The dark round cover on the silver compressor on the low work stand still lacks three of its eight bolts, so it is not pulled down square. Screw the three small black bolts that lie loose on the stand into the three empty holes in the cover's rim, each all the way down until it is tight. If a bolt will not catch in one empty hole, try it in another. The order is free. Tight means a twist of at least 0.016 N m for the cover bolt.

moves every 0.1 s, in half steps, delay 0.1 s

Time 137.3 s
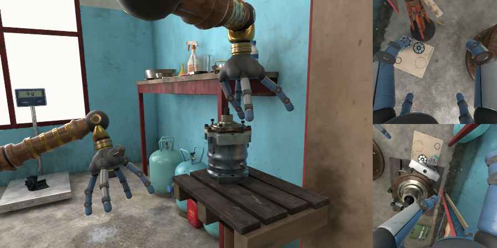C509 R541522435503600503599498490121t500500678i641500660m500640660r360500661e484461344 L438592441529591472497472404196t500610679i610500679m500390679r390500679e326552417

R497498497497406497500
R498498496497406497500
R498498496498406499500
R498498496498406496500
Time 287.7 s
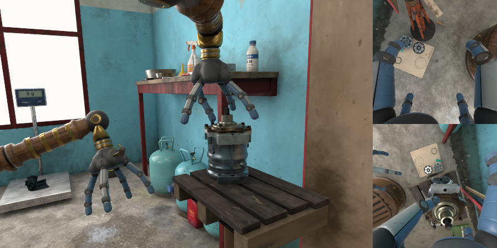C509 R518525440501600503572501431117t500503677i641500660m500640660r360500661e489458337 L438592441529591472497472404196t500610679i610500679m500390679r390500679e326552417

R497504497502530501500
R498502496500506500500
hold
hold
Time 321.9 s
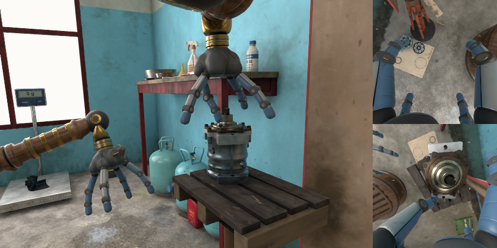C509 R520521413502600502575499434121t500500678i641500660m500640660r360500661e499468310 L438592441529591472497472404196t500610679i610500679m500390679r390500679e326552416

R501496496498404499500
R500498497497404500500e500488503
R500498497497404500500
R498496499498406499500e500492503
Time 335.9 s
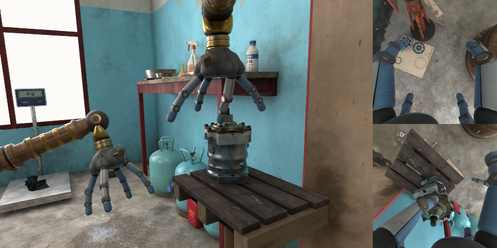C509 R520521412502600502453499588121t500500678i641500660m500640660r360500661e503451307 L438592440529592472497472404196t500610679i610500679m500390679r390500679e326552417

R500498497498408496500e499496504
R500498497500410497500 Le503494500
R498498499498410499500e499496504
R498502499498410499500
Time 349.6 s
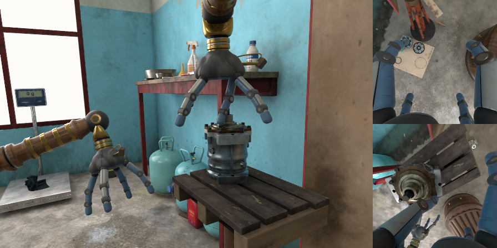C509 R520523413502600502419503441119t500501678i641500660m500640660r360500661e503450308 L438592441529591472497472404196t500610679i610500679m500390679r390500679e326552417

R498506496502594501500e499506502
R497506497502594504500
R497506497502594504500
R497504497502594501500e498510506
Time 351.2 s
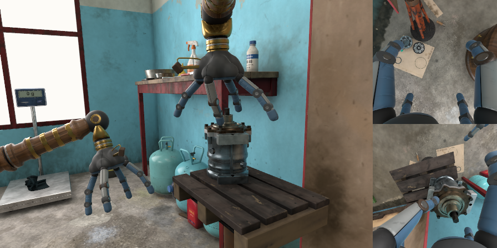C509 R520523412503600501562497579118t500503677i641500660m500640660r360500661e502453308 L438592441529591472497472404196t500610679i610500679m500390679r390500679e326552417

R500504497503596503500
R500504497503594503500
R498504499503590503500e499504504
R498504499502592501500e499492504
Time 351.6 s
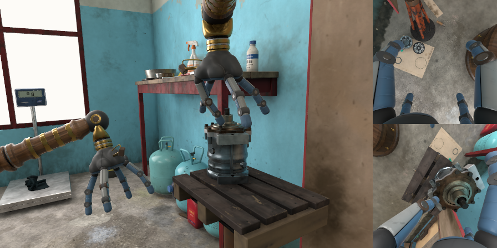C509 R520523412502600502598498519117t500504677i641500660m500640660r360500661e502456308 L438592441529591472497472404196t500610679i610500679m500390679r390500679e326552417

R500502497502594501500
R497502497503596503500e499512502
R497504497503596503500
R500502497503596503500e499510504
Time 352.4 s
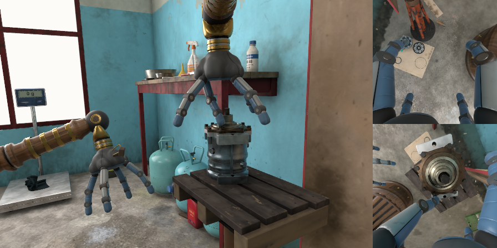C509 R520523412502600502560500420117t500504677i641500660m500640660r360500661e502457308 L438592440529591472497472404196t500610679i610500679m500390679r390500679e326552417

hold
R498498499
R497492497
R497490497500476500500
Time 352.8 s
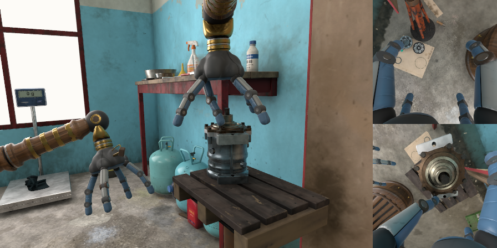C509 R520523412502600502559500420119t500502677i641500660m500640660r360500661e502457308 L438592441529592472497472404196t500610679i610500679m500390679r390500679e326552417

R498492499500436497500e500492503
R498496499500410497500e502486501
R498496499498404499500
R501498498498406499500
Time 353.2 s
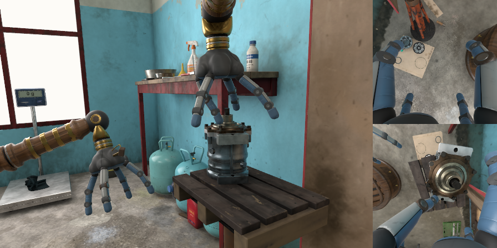C509 R520522412502600502591499459120t500500678i641500660m500640660r360500661e502455308 L438592441529592472497472404196t500610679i610500679m500390679r390500679e326552417

R500498497498406499500e499496504
R498498499497404497500
R498498499497404497500e499488504
R498500499498406499500
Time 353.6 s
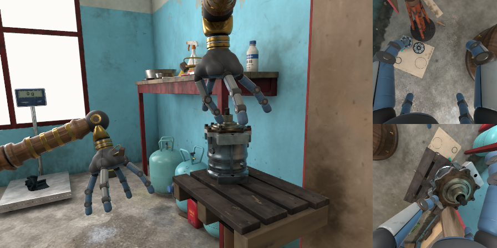C509 R520522412502600502598498521120t500500678i641500660m500640660r360500661e502453308 L438592441529591472497472404196t500610679i610500679m500390679r390500679e326551417

R500496497498406499500
R498496499498406499500e499494502
R498500499500406497500
R500498497498404496500e500494500
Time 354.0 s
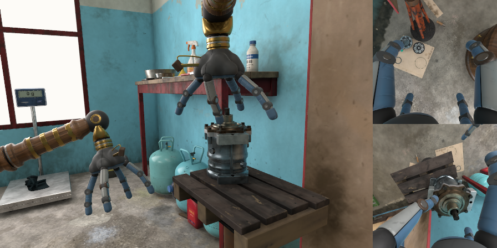C509 R520522412502600502559498581121t500500678i641500660m500640660r360500661e502452308 L438592440529591472497472404196t500610679i610500679m500390679r390500679e326552417

R500500497497404497500
R498498499497406497500e499494502
R498498499498408499500
R500498497498410499500e499496507
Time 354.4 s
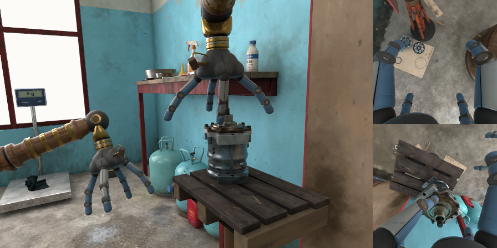C509 R520522412503600502480499598121t500500678i641500660m500640660r360500661e503450308 L438592441529591472497472404196t500610679i610500679m500390679r390500679e326552417

R500498497498410499500
R498498499500408497500e500496500
R498500499500408497500
R501496498498410496500
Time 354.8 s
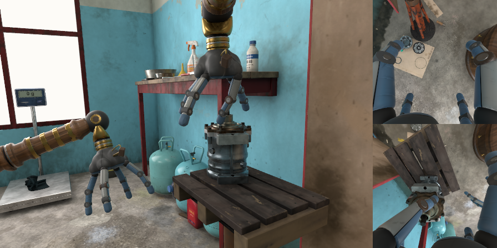C509 R520522412502600502421500562121t500500678i641500660m500640660r360500661e503449307 L438593441529592472497472404196t500610679i610500679m500390679r390500679e326551417

R500498497497410497500e499496502
R498498499498410499500 Le503500500
R498498499498410499500
R500498497500408497500
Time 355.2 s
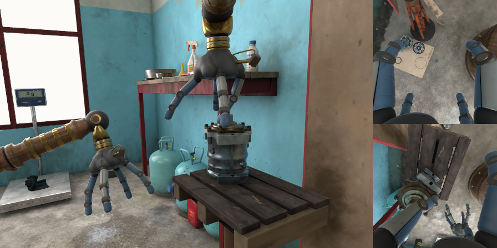C509 R520522412502600502400502497121t500500678i641500660m500640660r360500661e503448307 L438592441529591472497472404196t500610679i610500679m500390679r390500679e326552417

R500500497500408497500e500502500
R500498497497410497500
R498502499498438499500
R497512500500476500500
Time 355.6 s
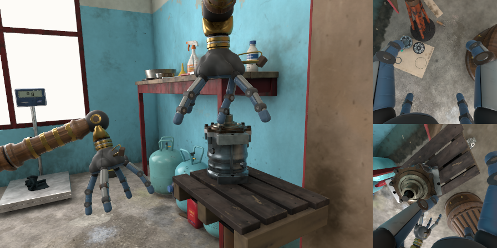C509 R520522412502600502424503435121t500500678i641500660m500640660r360500661e503448307 L438592441529591472497472404196t500610679i610500679m500390679r390500679e326551417

R498510499501524498500e499508504
R497506497502566501500e499502504
R498506496503588503500
R500506497503594503500
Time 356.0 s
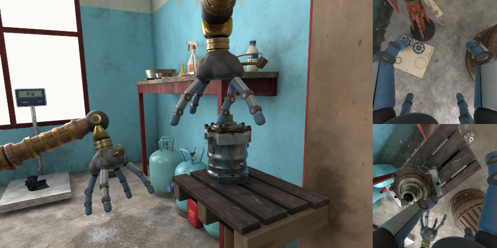C509 R520523412502600502410503457120t500501678i641500660m500640660r360500661e503448308 L438592441529591472497472404196t500610679i610500679m500390679r390500679e326551417

R497506497500594503500e498508506
R497504497500594503500
R500504497502594501500e499504504
R500504497503594503500
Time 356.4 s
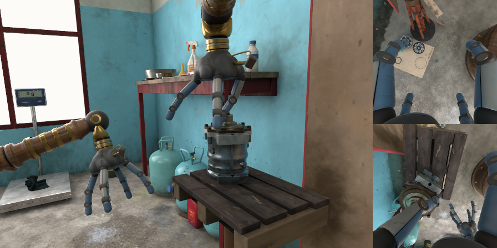C509 R520523412503600502402502517118t500502677i641500660m500640660r360500661e503450308 L438592440529591472497472404196t500610679i610500679m500390679r390500679e326552417

R497504497503594503500
R497504497502594504500e498510506
R497504497500594503500
R498504499502594501500e498508506
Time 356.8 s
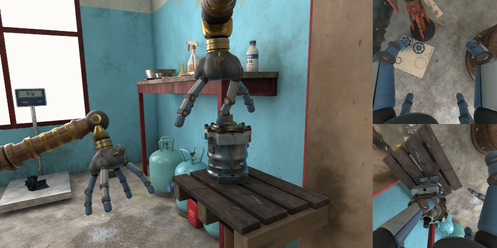C509 R520523412502600502444500583118t500503677i641500660m500640660r360500661e503451308 L438592441529591472497472404196t500610679i610500679m500390679r390500679e326551417

R498504499503596503500
R498504499503598503500e499506504
R498504499503598503500
R498504499502596501500
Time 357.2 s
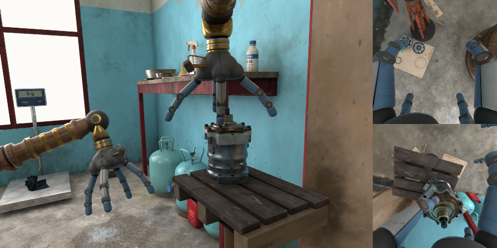C509 R520523412503600502513498599118t500503677i641500660m500640660r360500661e502452308 L438592440529592472497472404196t500610679i610500679m500390679r390500679e326552417

R500504497502596501500e498512506
R500504497503598503500
R500504497503598503500e499510502
R500504497503596503500
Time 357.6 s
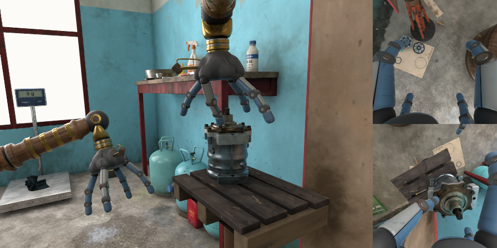C509 R520523412502600502576497565118t500503677i641500660m500640660r360500661e502454308 L438592441529591472497472404196t500610679i610500679m500390679r390500679e326552417

R498504499502596501500e498510506
R498504499500598503500
R498504499502598504500e497510503
R498504496503596503500
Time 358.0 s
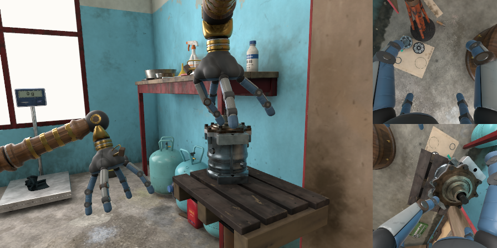C509 R520523413502600501600498497117t500503677i641500660m500640660r360500661e502455308 L438592440529591472497472404196t500610679i610500679m500390679r390500679e326552417

R498504496502596501500
R497504497502596501500e497514503
R498504499502592501500
R498502499502560501500e496522502
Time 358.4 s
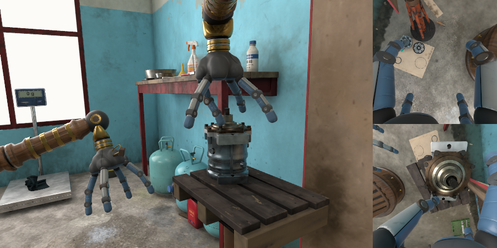C509 R520523412502600502573500432117t500504677i641500660m500640660r360500661e502457308 L438592441529591472497472404196t500610679i610500679m500390679r390500679e326552417

R498502499502524501500
hold
hold
R498496499
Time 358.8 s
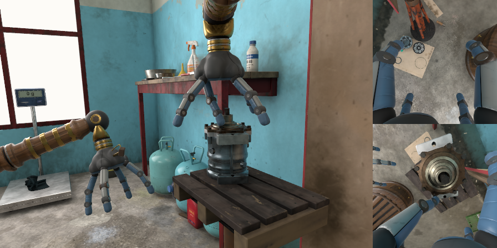C509 R520523412501600502559501419117t500503677i641500660m500640660r360500661e502460308 L438592440529591472497472404196t500610679i610500679m500390679r390500679e326552417

R498490499500494500500
R498490499500460497500e502482501
R498494499500422497500e503474500
R497496497498406499500
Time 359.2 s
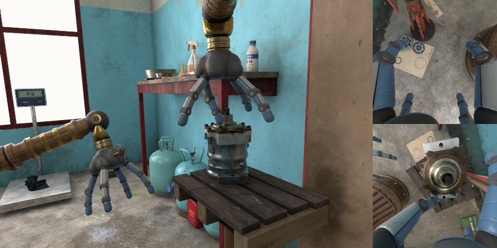C509 R520522412502600502575500434120t500500678i641500660m500640660r360500661e502458308 L438592441529591472497472404196t500610679i610500679m500390679r390500679e326552417

R498498499498406499500
R500498500498406499500e499492504
R500498497497404497500
R498498499498404496500e500490503
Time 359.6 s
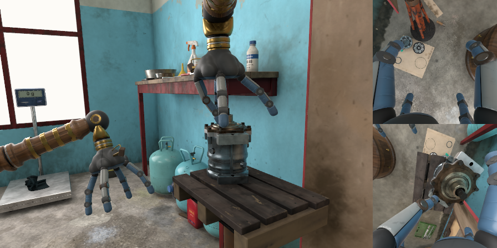C509 R520522412502600502600498501120t500500678i641500660m500640660r360500661e502455308 L438592441529592472497472404196t500610679i610500679m500390679r390500679e326552417

R497500497498406499500
R500498497498406499500
R500496497498406499500e499494504
R498498499497406497500
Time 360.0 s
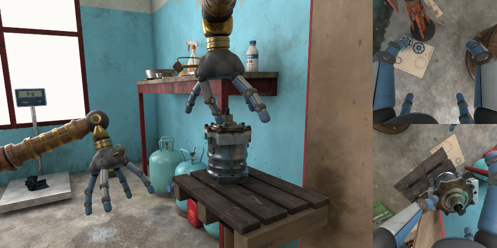C509 R520522412502600502573497568120t500500678i641500660m500640660r360500661e502454308 L438592441529591472497472404196t500610679i610500679m500390679r390500679e326552417

R498498499498404496500e500490503
R498500499498404499500
R501496498498406499500
R500498497498406499500e499496504
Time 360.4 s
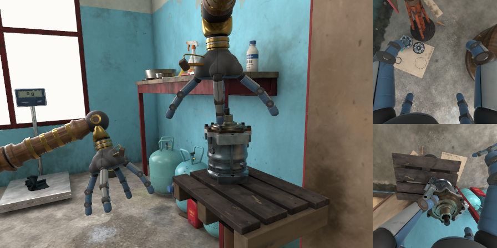C509 R520522412502600502509498600120t500500678i641500660m500640660r360500661e502452308 L438592440529591472497472404196t500610679i610500679m500390679r390500679e326552417

R497500497497406497500
R498498499498406496500e499496504
R498500499500406497500
R500498497498408499500e500494500
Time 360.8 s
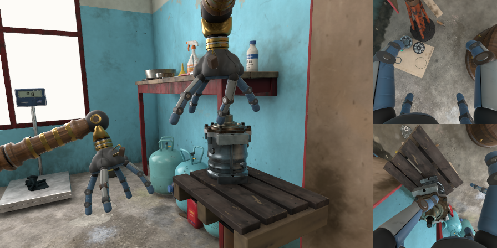C509 R520522412503600502440500580120t500500678i641500660m500640660r360500661e502451308 L438592441529591472497472404196t500610679i610500679m500390679r390500679e326551417

R500498497498410499500
R500496500500410497500e500494503
R498498499498410496500
R500498497497410497500
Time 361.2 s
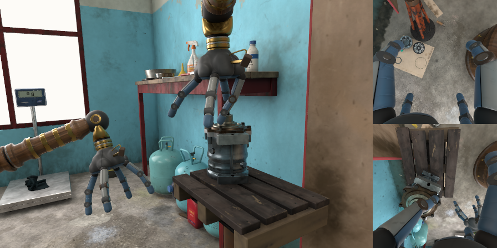C509 R520522413502600503403502523120t500500678i641500660m500640660r360500661e503449307 L438592440529592472497472404196t500610679i610500679m500390679r390500679e326552417

R500498497498408499500e499498507
R500498497498408499500
R497498497500410497500
R498502499500422497500e500502500
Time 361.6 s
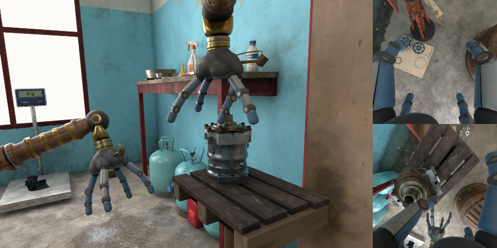C509 R520522412502600502411503454120t500500678i641500660m500640660r360500661e503448308 L438592441529591472497472404196t500610679i610500679m500390679r390500679e326551417

R500508497498456499500 Le503502503
R500510497500498500500
R498506499502546501500
R498506499502580501500
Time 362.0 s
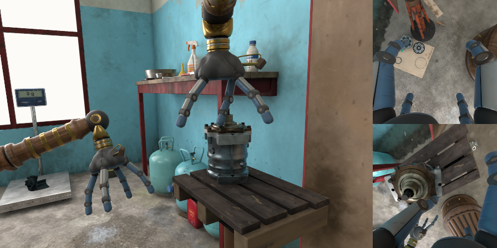C509 R520523412502600503423503436120t500501678i641500660m500640660r360500661e503448307 L438592441529591472497472404196t500610679i610500679m500390679r390500679e326551417

R498506499502592501500e498514506
R497506497503594503500e499508507
R497506497503594503500
R497506497503594503500e499510507
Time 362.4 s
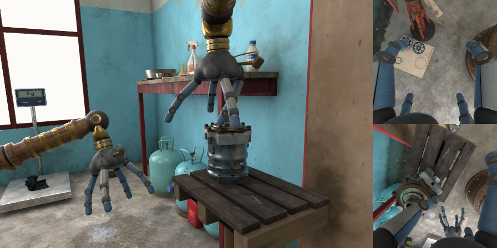C509 R520523412503600503400503500119t500502678i641500660m500640660r360500661e503450307 L438592441529591472497472404196t500610679i610500679m500390679r390500679e326551417

R498506499502594504500
R498506499502592504500e498508509
R497506497502592501500
R497504497502594501500
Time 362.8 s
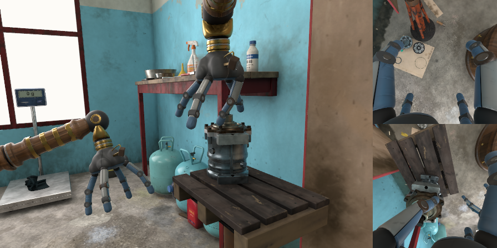C509 R520523412502600502418501558118t500503677i641500660m500640660r360500661e503451308 L438592441529591472497472404196t500610679i610500679m500390679r390500679e326551417

R498504499503596503500e499510504
R498504499503596503500
R498504499503596503500e499508504
R498504499502596504500
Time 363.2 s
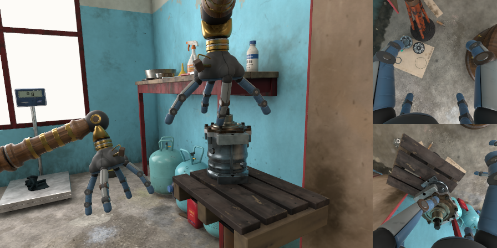C509 R520523412503600502485498599118t500503677i641500660m500640660r360500661e502452308 L438592440529592472497472404196t500610679i610500679m500390679r390500679e326552417

R498504499502596504500
R498504499502598501500e496514507
R498504499502598501500e497508503
R498504499503596503500
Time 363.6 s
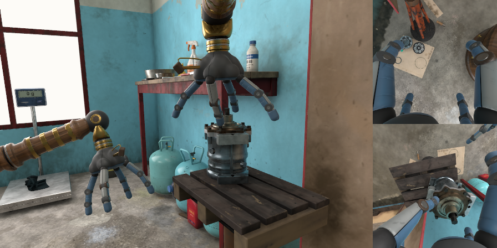C509 R520523412503600501556497583118t500503677i641500660m500640660r360500661e502454308 L438592441529591472497472404196t500610679i610500679m500390679r390500679e326551417

R500504497503596503500e499512504
R500504497502596501500
R500504497502598501500e497512503
R497504497503596503500
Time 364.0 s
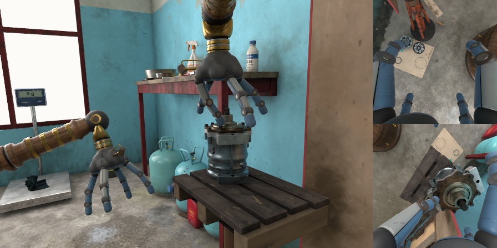C509 R520523412502600501597497525118t500503677i641500660m500640660r360500661e502455308 L438592441529591472497472404196t500610679i610500679m500390679r390500679e326552417

R498504499503592503500e499506502
R498504499502590501500e499496504
R500504497502592501500e499502504
R498504496503594503500e500506500
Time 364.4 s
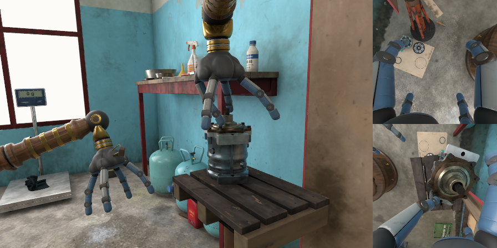C509 R520523412502600502590499456117t500504676i641500660m500640660r360500661e502455308 L438592440529591472497472404196t500610679i610500679m500390679r390500679e326551417

R498504496503584503500
R497504497502548501500
R497504497500516500500
hold
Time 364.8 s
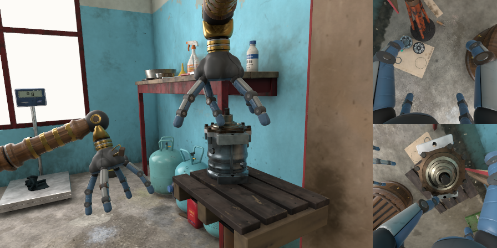C509 R520524412502600502559501420117t500504676i641500660m500640660r360500661e502456308 L438592441529591472497472404196t500610679i610500679m500390679r390500679e326551417

hold
R498496499
R498490499500494500500
R498490499500460500500
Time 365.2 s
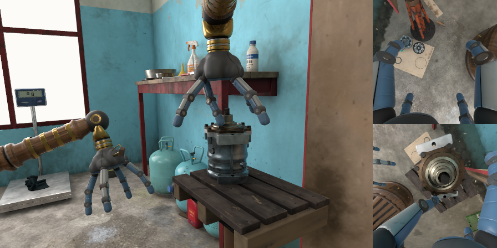C509 R520523412502600502560500420119t500501678i641500660m500640660r360500661e502456308 L438592441529592472497472404196t500610679i610500679m500390679r390500679e326551417

R497494497498422499500e500488503
R500498497497406497500
R500498497498406499500
R498498499498406499500e499498504
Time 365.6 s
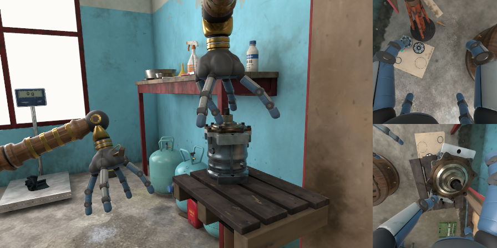C509 R520522412502600502594499465120t500500678i641500660m500640660r360500661e502454308 L438592441529591472497472404196t500610679i610500679m500390679r390500679e326551417

R498498499498404499500
R498498499498404499500e499492504
R498500499497406497500
R500498497498406496500e500492503
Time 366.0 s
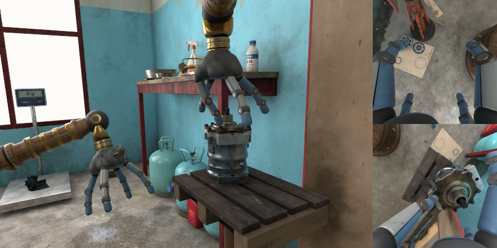C509 R520522412501600502596498529120t500500678i641500660m500640660r360500661e502453308 L438592441529591472497472404196t500610679i610500679m500390679r390500679e326551417

R498498499500406497500
R500496497498406499500e500492503
R500498497498404499500
R498498499497404497500
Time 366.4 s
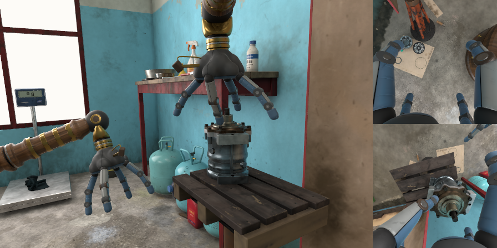C509 R520522412502600502553497585120t500500678i641500660m500640660r360500661e502451308 L438592441529592472497472404196t500610679i610500679m500390679r390500679e326552417

R498500499497406497500e498498506
R498500499498406499500
R500498497498408499500e500492503
R500498497500410497500
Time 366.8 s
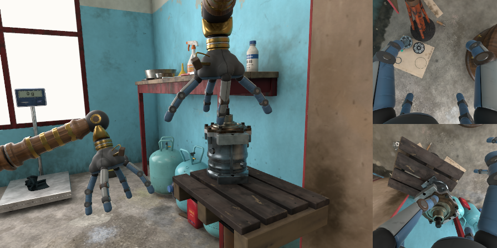C509 R520522412502600502482499598120t500500678i641500660m500640660r360500661e502451308 L438592441529591472497472404196t500610679i610500679m500390679r390500679e326551417

R500496500500410497500
R498498499497410497500e498498506
R498498499497408497500
R498498499500408497500e500496500
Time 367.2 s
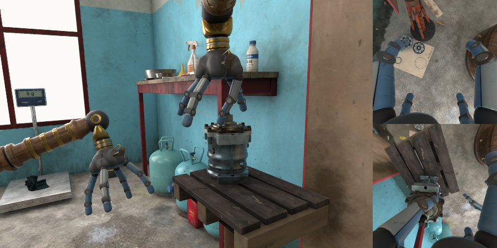C509 R520522412502600502417501556120t500500678i641500660m500640660r360500661e503450308 L438592441529591472497472404196t500610679i610500679m500390679r390500679e326552417

R500500497500410497500
R500498497498410499500e499498504
R500498497498410499500
R498498499500408497500e500496500
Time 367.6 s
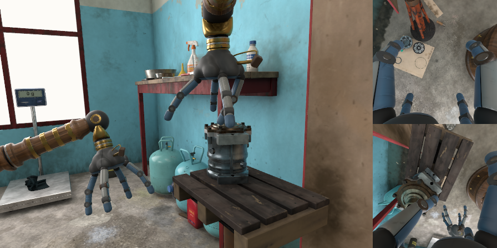C509 R520522412502600502401502490120t500500678i641500660m500640660r360500661e503449307 L438592441529591472497472404196t500610679i610500679m500390679r390500679e326551417

R498498499498408496500
R500498497497418497500
R498506499500452500500
R498512499500494500500
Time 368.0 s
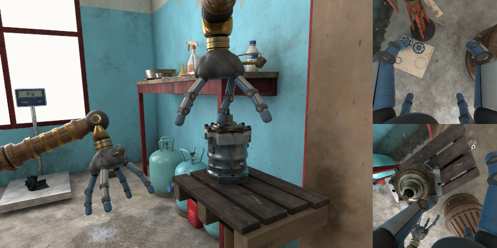C509 R520522412502600502423503436120t500500678i641500660m500640660r360500661e503448308 L438592441529591472497472404196t500610679i610500679m500390679r390500679e326552417

R500506497502542501500e499502507
R500506497502578501500
R500506497502594501500e498506499
R497504497503594503500
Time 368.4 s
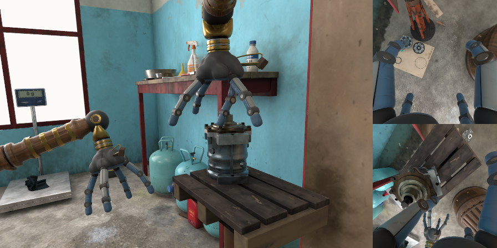C509 R520523412502600502411503455119t500502678i641500660m500640660r360500661e503449308 L438592441529591472497472404196t500610679i610500679m500390679r390500679e326551417

R497504497503594503500e499508507
R497504497500594503500
R498506496500594503500e498508509
R498506496503594503500
